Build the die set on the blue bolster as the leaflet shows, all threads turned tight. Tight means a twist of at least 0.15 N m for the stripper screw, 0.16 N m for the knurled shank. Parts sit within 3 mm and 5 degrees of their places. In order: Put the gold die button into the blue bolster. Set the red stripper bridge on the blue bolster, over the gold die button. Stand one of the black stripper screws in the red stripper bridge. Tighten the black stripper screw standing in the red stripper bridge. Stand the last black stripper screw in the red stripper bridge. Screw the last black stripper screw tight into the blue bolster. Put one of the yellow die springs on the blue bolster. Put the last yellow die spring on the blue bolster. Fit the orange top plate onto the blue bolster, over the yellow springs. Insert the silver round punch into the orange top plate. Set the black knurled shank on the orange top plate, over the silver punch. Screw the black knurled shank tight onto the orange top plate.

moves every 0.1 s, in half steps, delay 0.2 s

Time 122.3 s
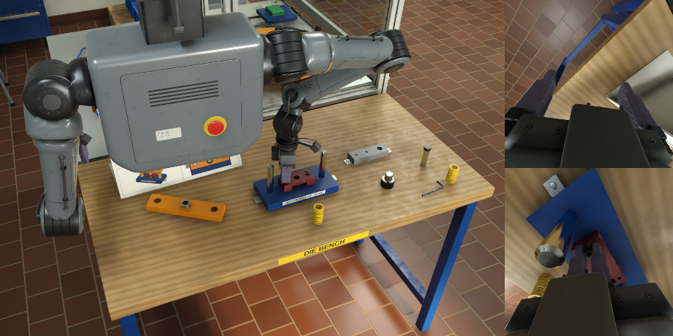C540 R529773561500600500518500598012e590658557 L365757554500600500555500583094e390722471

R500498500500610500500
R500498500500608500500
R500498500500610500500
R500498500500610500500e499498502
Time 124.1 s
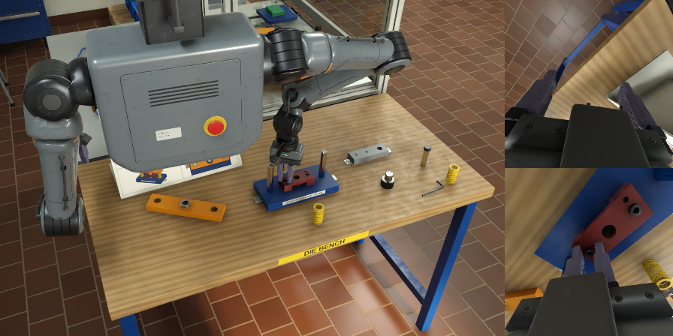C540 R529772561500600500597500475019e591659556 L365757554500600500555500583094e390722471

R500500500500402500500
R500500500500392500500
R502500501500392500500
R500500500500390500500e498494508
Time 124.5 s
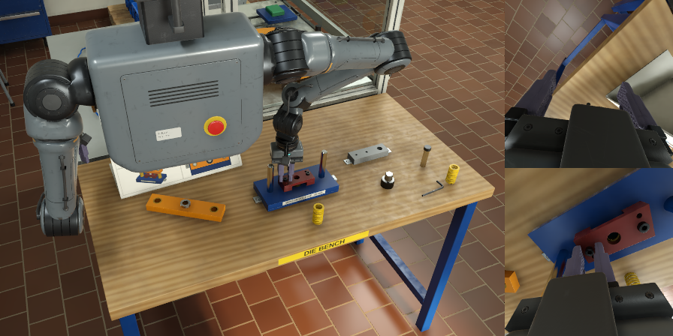C540 R529772561500600500596500530019e591659556 L365757554500600500555500583094e390722471

R501500498500390500500
R500500500500392500500
R501500498500392500500
R500500500500390500500
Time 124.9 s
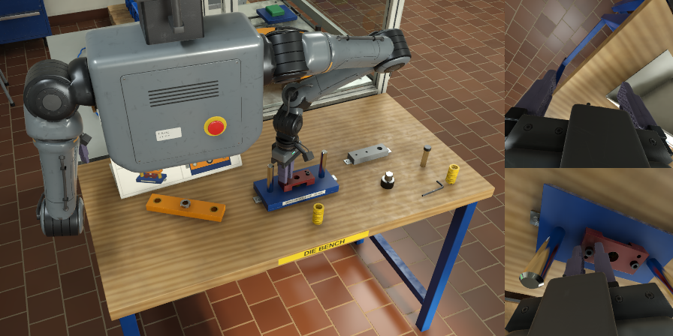C540 R529772561500600500542500591019e591658557 L365757554500600500555500583094e390723471

R500500500500390500500
R500500500500392500500e496496507
R500500500500392500500
R499500502500390500500
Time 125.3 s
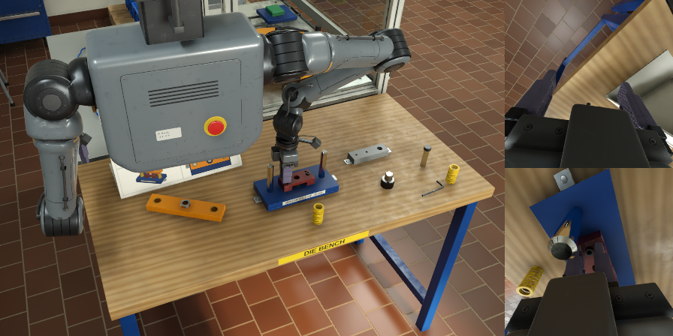C540 R529772561500600500470500595019e591658557 L365757554500600500555500583094e390723471

R500500500500390500500
R500500500500390500500
R500500500500392500500e498494506
R500500500500392500500
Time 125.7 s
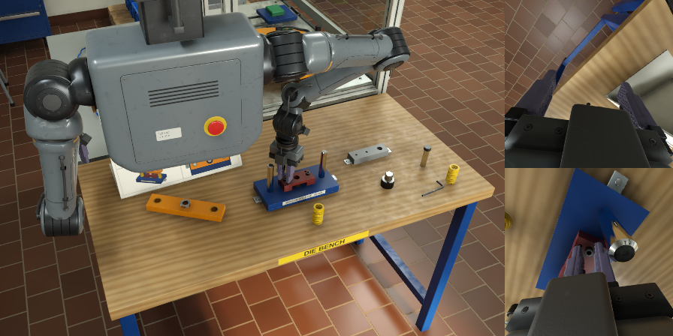C540 R529772561500600500405500532019e590657558 L365757554500600500555500583094e390723471

R500500500500392500500
R501500498500392500500
R500500500500390500500
R500500500500390500500e498494508
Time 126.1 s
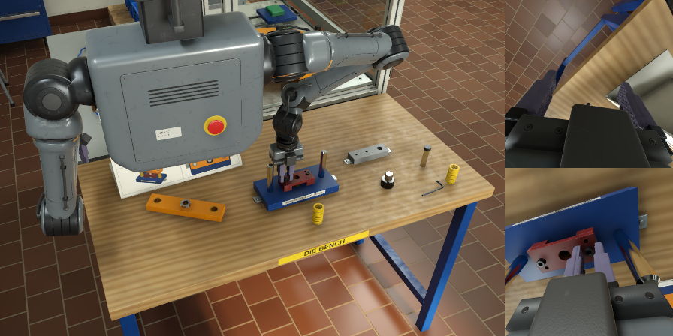C540 R529772561500600500412500452019e590657559 L365757554500600500555500583094e390722471

R499500502500390500500
R499500502500392500500
R500500500500392500500
R500500500500390500500
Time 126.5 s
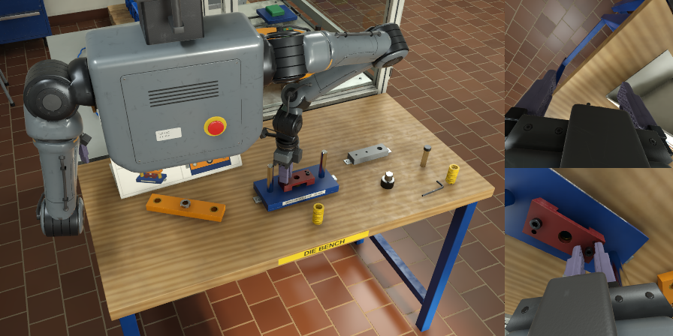C540 R529772561500600500478500403019e589656560 L365757554500600500555500583094e390723471

R501500498498414499500
R501500498498460499500
R500500500
hold
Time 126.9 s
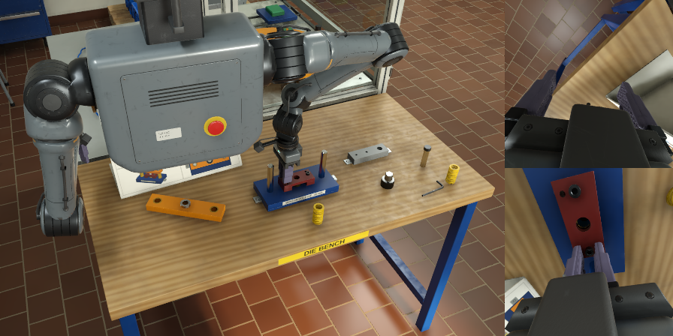C540 R529772561500600500542500409019e589656560 L365757554500600500555500583094e390723471

R500500500500500500481
hold
hold
hold
hold
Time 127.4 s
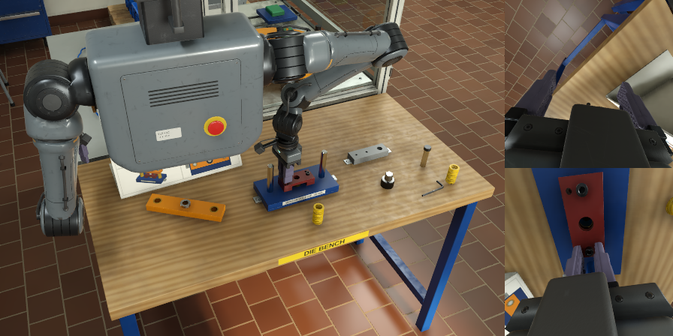C540 R529772561500600500546500411013e589656560 L365757554500600500555500583094e390723471

hold
R500500500500508500500
R500500500500546500500e499496504
R500500500500586500500
